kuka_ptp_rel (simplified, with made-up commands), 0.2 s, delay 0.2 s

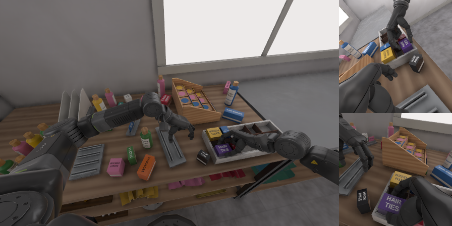R joints 71 53 -82 108 -96 39 -150, 453 -89 69, -25 44 -86, 87 50 0, 36, tips 15 21 124, 24 72 125, 6 72 125, -10 43 56, -22 42 51. L joints 59 47 -59 112 75 -65 4, 433 101 83, -11 -7 -99, -57 82 1, 77, tips 15 -1 124, 24 -93 125, 7 -92 125, -10 -41 66, -21 -39 60. Torso joints 266. Base. Head 20 40. Camera 103 28 561, 68 26 -69, 33 -94 -2

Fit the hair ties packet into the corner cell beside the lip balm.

R: PTP_REL {A1 0.09, A2 0.04, A3 0.05, A4 0.08, A5 0.04, A6 0.10, A7 0.06}
R: GRIP(37.9)
R: SET_thumb({thumb_x 0.0, thumb_y -7.1, thumb_z 0.9})
R: SET_index({index_x 0.1, index_y 4.1, index_z 0.5})
R: SET_middle({middle_x 0.3, middle_y 3.2, middle_z 0.5})
L: PTP_REL {A1 0.95, A2 1.89, A3 1.33, A4 -0.31, A5 7.10, A6 -2.46, A7 -9.33}
L: GRIP(76.9)
